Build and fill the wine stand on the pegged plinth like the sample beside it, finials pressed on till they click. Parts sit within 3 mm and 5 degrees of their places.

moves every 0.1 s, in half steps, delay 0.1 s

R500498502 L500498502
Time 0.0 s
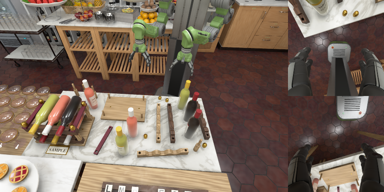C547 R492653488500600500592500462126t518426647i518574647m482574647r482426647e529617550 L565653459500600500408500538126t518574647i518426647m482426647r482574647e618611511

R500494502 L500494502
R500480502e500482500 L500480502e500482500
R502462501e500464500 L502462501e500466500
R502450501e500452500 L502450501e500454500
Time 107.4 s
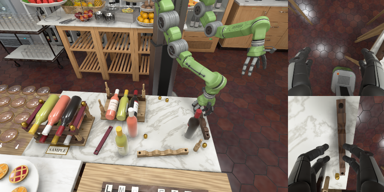C547 R588680388498600500600502498035t519474647i518525647m482526646r482475647e550608455 L669633433518592464412499452126t518574647i518426647m482426647r482574647e625605519

R518506498
R506500499
hold
hold
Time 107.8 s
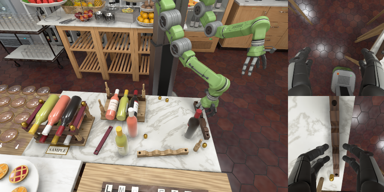C547 R592681387499600500600501500035t519474647i518525647m482526646r482475647e553604452 L669633433518592464412499452126t518574647i518426647m482426647r482574647e625605519

hold
hold
R496498501
R496500501
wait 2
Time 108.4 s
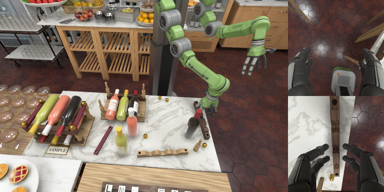C547 R592681387499600500600501500035t519474647i518525647m482526646r482475647e553604452 L669633433518592464412499452126t518574647i518426647m482426647r482574647e625605519

hold
R498522500500500498500
R498546500t500503500i500497500m500498500r500503500
R499550502t500505499i500494499m500495499r500506499
R499536502t500515495i500479492m500480493r500521493
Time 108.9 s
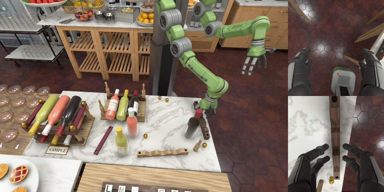C547 R592686386500600500600500500034t519475647i518525647m482525646r482475647e554603451 L669633433518592464412499452126t518574647i518426647m482426647r482574647e625605519

R499518502t500502499i500497499m500498499r500503499
Rt500497502i500504502m500503502r500496502
Rt500495502i500506502m500506503r500494502
Rt500500501r500497501
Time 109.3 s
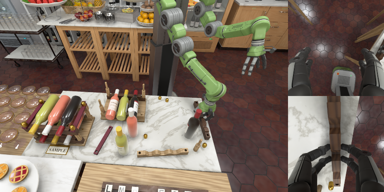C547 R592691386500600500600500500024t519480646i518519646m482520645r482480645e555601449 L669633433518592464412499452126t518574647i518426647m482426647r482574647e625605519

Rt500505500i500501500
hold
Rt500505500
Rt500511495i500482494m500481493r500518494
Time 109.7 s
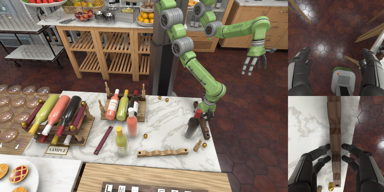C547 R592691386500600500600500500026t519481647i518523646m482523647r482477647e555601449 L669633433518592464412499452126t518574647i518426647m482426647r482574647e625605519

Rt500522489i500466484m500464483r500535484
Rt500530482i500457473m500456473r500543474
Ri500459475m500460476r500539476
hold
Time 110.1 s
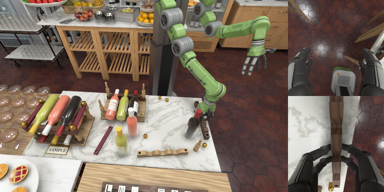C547 R592691386500600500600500500017t519485645i518518645m482517645r482484645e555601449 L669633433518592464412499452126t518574647i518426647m482426647r482574647e625605519

Rt500528483
hold
hold
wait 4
R499484502
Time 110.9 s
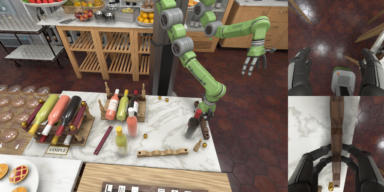C547 R592691386500600500600500500017t519485645i518518645m482518645r482484645e555601449 L669633433518592464412499452126t518574647i518426647m482426647r482574647e625605519

R499468502
R499442502
R497418505
R499396502
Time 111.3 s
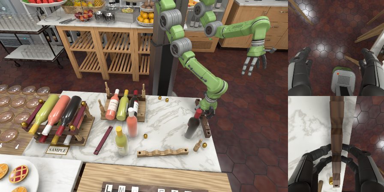C547 R592683386500600500600500500017t519485645i518518645m482518645r482484645e553604451 L669633433518592464412499452126t518574647i518426647m482426647r482574647e625605519

R499386502
R498380500
R499382502
R498382500
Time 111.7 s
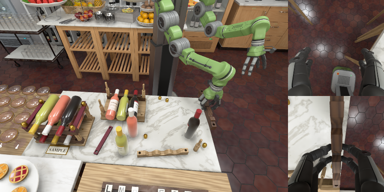C547 R592661387501600499600499500017t519485645i518518645m482518645r482484645e552605454 L669633433518592464412499452126t518574647i518426647m482426647r482574647e625605519

R498382500
R498380500500506500500
R494382500500512500500
R481386497502518501500
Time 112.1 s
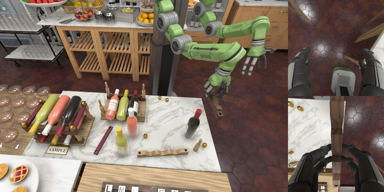C547 R592637386501600499600499497017t519485645i518518645m482518645r482484645e553599451 L669633433518592464412499452126t518574647i518426647m482426647r482574647e625605519

R460392489502522501500
R436410483502526500500
R414428479500526500500
R399454474500528502500t499527484i500459475r500538475
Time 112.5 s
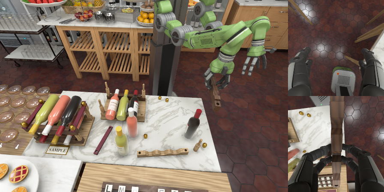C547 R582617384501600500598499482017t519485645i518518645m482518645r482484645e551585448 L669633433518592464412499452126t518574647i518426647m482426647r482574647e625605519

R389474470500528502500
R387486469500530500500
R389490470500530500500
R389492470500530502500
